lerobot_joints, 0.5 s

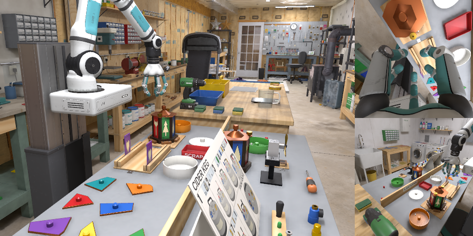R joints -66 5 130 0 45 147, 219 353 294, 0 0 -100, 16 -99 0, 55, tips 0 -35 147, 33 -11 147, 21 29 147, -21 29 147, -33 -11 147. Torso joints 791. Base. Camera 783 -1024 554, -29 92 -26, 95 30 1
{"j1.pos": -65.7, "j2.pos": 5.4, "j3.pos": 129.8, "j4.pos": -0.2, "j5.pos": 44.6, "j6.pos": 146.5, "grip.pos": 35, "thumb_x.pos": 0.0, "thumb_y.pos": -34.9, "thumb_z.pos": 146.9, "index_x.pos": 33.5, "index_y.pos": -11.1, "index_z.pos": 146.8, "middle_x.pos": 20.7, "middle_y.pos": 28.8, "middle_z.pos": 146.7, "ring_x.pos": -20.6, "ring_y.pos": 28.9, "ring_z.pos": 147.0, "little_x.pos": -33.4, "little_y.pos": -10.9, "little_z.pos": 146.9, "t1.pos": 790.6, "forward.pos": 0.0, "left.pos": 0.0, "turn_left.pos": 0.0}

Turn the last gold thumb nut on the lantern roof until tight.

{"done": true}
